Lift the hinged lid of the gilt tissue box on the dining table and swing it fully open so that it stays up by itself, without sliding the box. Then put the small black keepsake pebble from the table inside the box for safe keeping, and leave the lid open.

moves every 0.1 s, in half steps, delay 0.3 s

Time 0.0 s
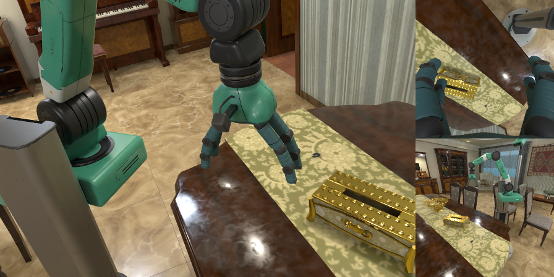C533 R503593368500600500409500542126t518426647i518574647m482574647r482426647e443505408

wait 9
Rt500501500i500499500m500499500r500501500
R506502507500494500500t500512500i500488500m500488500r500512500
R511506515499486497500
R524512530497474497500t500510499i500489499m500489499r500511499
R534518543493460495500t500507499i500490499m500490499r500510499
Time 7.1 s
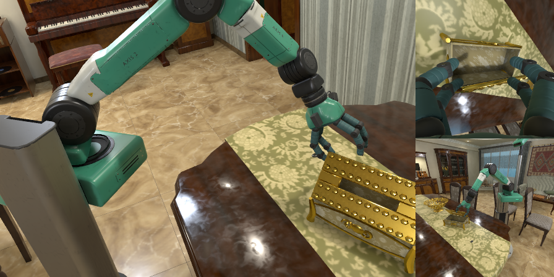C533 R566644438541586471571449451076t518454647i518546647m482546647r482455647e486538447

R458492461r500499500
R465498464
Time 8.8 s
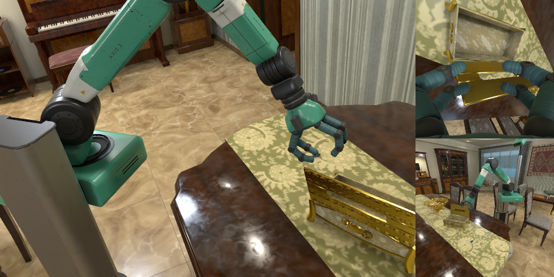C533 R553640430540587472577451460046t518469632i518530631m482530631r482470631e479528442

R518534571484430522500t500497502i500495499m500495499r500505499
R517532568485428520500t500502499i500499500m500499500r500501500
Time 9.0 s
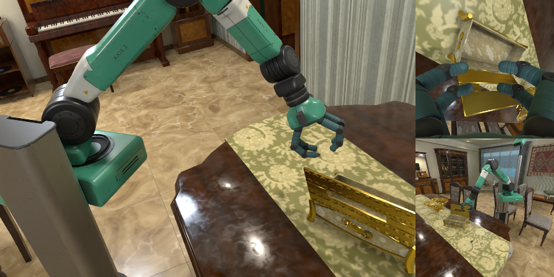C533 R555643438539589474587456478038t518471631i518525631m482525631r482475631e481531446

R516532565485428520500t500503499
R515532563486426518500
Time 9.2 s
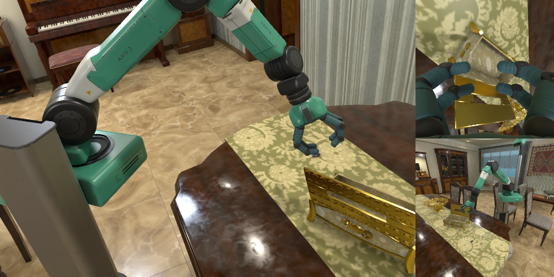C533 R557646446537590478592462500034t518474631i518524631m482524631r482476630e483534449

R516534561487426516500i500501500m500501500
R516534561488426514500
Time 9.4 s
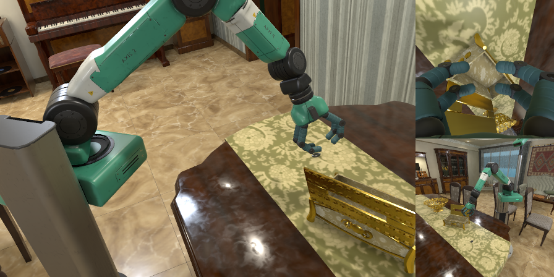C533 R559649453535592482592469525034t518472632i518522630m482522630r482478630e485538452

R516534561488426512500
R514534560489426511500
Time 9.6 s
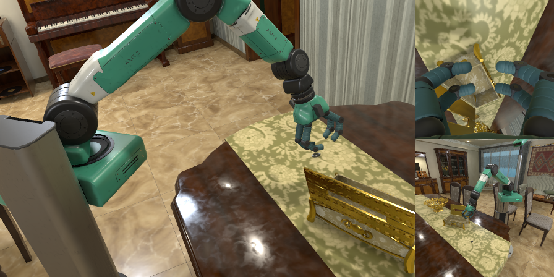C533 R560653460533593486585477548031t518476631i518523631m482523631r482477630e487542455

R513538562490426509500
R515540563491424507500
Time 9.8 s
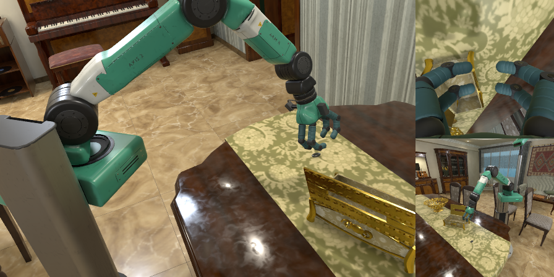C533 R562656466531594490571484569031t518476631i518523631m482523631r482477630e488546457

R516544565491424507500
R517548568491424505500
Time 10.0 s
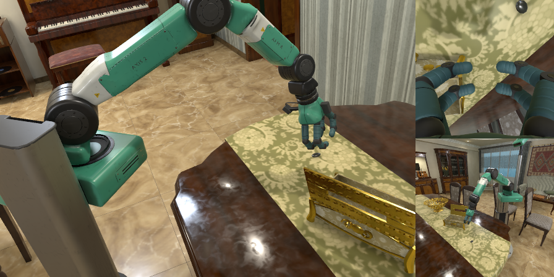C533 R563661474529596495547490588031t518476631i518523631m482523631r482477630e491552460

R517554572492426503500
R517560572495430502500
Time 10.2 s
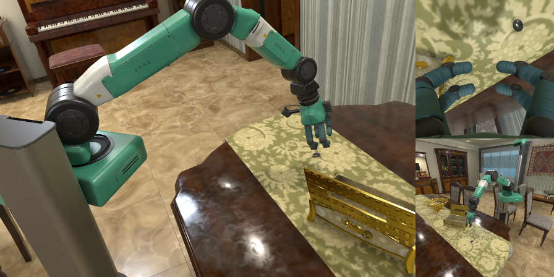C533 R564664479528596498529493595031t518476631i518523631m482523631r482477630e492555461

R514562564496444500500
R511562552498460499500
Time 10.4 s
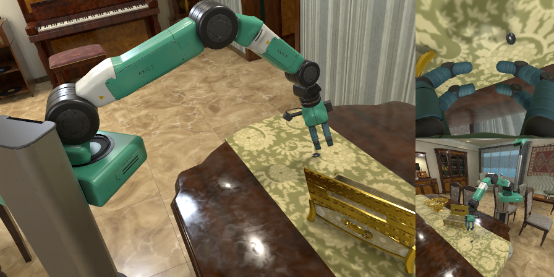C533 R566668485526597502504497600031t518476631i518523631m482523631r482477630e493562464

R507548531
R505534515500492500500
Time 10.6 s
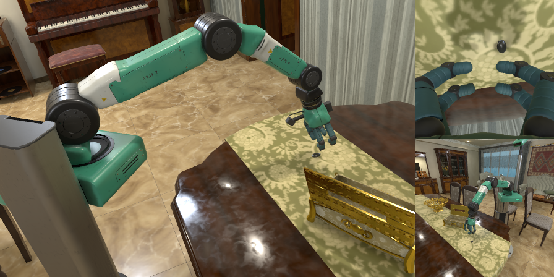C533 R568676495523597507475499597031t518476631i518523631m482523631r482477630e495575468

R502516505
hold
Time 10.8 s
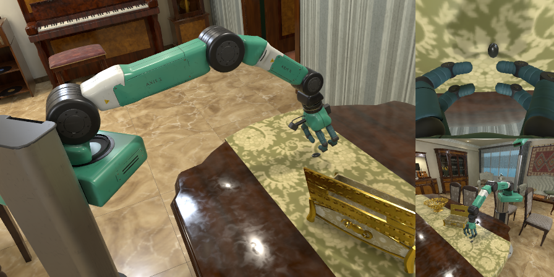C533 R569680498522597508465500594031t518476631i518523631m482523631r482477630e495579469

R500500500
hold
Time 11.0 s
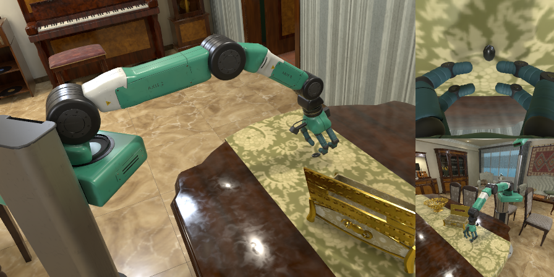C533 R569684500522597509462500593031t518476631i518523631m482523631r482477630e496584470

hold
R503518508
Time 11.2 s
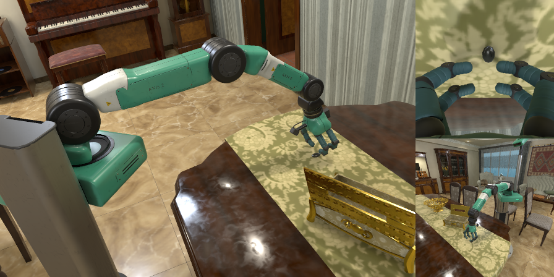C533 R569685501522597509462500592031t518476631i518523631m482523631r482477630e496585470

R505534515500498500500
R501542513
R501532507t500501500i500499500m500499500
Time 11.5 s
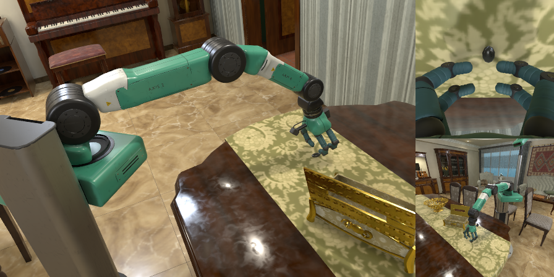C533 R569685500522597509462500592031t518476631i518523631m482523631r482477630e496585470

R500522500t500503499i500496499m500496499r500504499
R500518500t500501500i500499500m500499500r500501500
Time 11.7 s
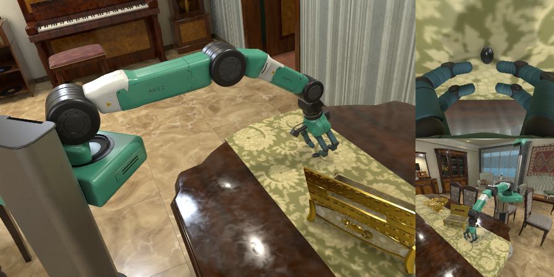C533 R570688502522597509462500592031t518476631i518523631m482523631r482477630e496590471

Rt500503499i500496499m500496499r500504499
R500504500t500500501i500500501m500500501r500500501
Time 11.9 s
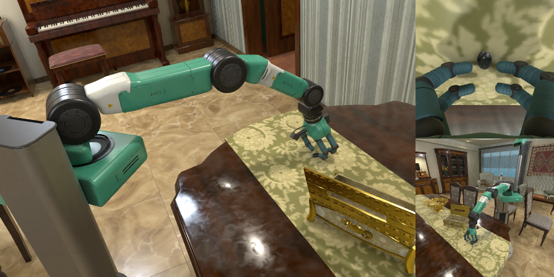C533 R570691503522597509461500592031t518477631i518523631m482523631r482477630e495593471

Rt500500501
Rt500499501i500502501
